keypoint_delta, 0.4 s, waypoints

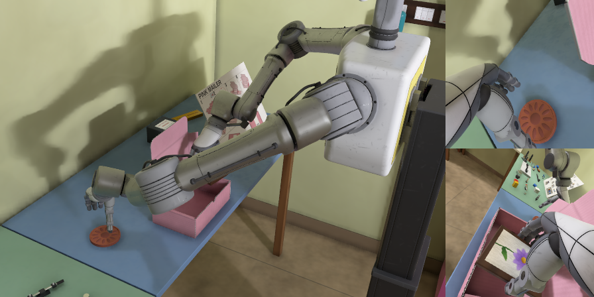R -23 909 1402, -2 100 -2, -64 -2 -77, 84, tips 11 1 134, 25 101 136, 6 102 135, -11 102 132. L -330 967 1213, -1 100 2, 53 2 -85, 104, tips 9 10 133, 25 -112 135, 6 -112 135, -11 -113 131. Base. Camera 1051, 2 51 86, 100 -3 0

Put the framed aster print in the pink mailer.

R454551460478500498525501501t500528499i499485501m500491499r500496500 L499500499t500500500i500500500m500500500r500501500 B500501500
